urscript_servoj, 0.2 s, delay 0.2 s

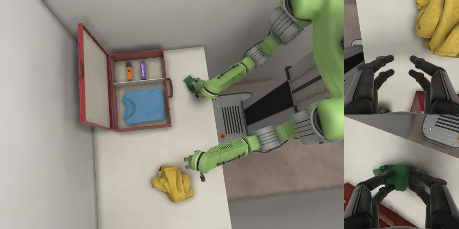R joints -30 -32 55 81 110 134 45, 383 -120 28, 12 -32 -94, -33 88 -35, 34, tips 19 -25 146, 18 25 146, -18 25 146, -18 -24 146. L joints 13 -29 86 50 128 137 -59, 454 282 111, 0 0 -100, 100 9 0, 33, tips 18 25 147, 18 -25 147, -18 -25 147, -18 25 147. Torso joints 743. Base. Camera 565 253 1257, -2 -19 -98, -99 11 -1
servoj([-0.5296, -0.5607, 0.9550, 1.4100, 1.9122, 2.3380, 0.7771]) # right
rq_move(185) # right
set_thumb([0.019, -0.025, 0.146]) # right
set_index([0.018, 0.025, 0.146]) # right
set_middle([-0.018, 0.025, 0.146]) # right
set_ring([-0.018, -0.024, 0.146]) # right
servoj([0.2203, -0.5066, 1.5089, 0.8737, 2.2356, 2.3906, -1.0383]) # left
rq_move(187) # left
set_thumb([0.018, 0.025, 0.147]) # left
set_index([0.018, -0.025, 0.147]) # left
set_middle([-0.018, -0.025, 0.147]) # left
set_ring([-0.018, 0.025, 0.147]) # left
set_torso([0.743])
set_base([0.000, 0.000, 0.0000])

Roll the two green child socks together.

servoj([-0.5314, -0.5523, 0.9354, 1.4104, 1.9232, 2.3163, 0.7963]) # right
rq_move(179) # right
set_thumb([0.019, -0.026, 0.146]) # right
set_ring([-0.018, -0.026, 0.146]) # right
set_thumb([0.018, 0.024, 0.147]) # left
set_index([0.018, -0.024, 0.147]) # left
set_middle([-0.018, -0.024, 0.147]) # left
set_base([0.000, 0.000, -0.0001])
